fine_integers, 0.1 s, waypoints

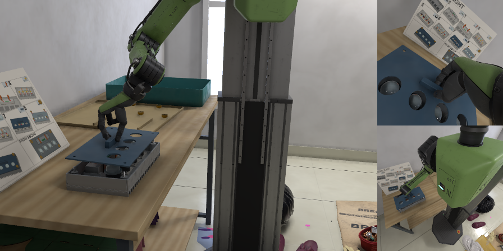R 259 -427 105, 0 -1 -100, -12 -99 1, 8, tips 15 33 124, 25 56 125, 7 57 125, -10 38 58. Base. Camera 1313 -131 461, -96 -7 -28, -8 100 2
25873,-42674,10486,31256,-1944,-12,834,1536,3338,12436,2455,5644,12541,692,5701,12548,-992,3816,5833,0,0,0

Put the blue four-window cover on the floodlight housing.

25858,-42474,10286,31260,-1936,12,0,1826,5887,11408,2131,4372,12081,560,4512,11971,-993,3809,5831,1,0,4
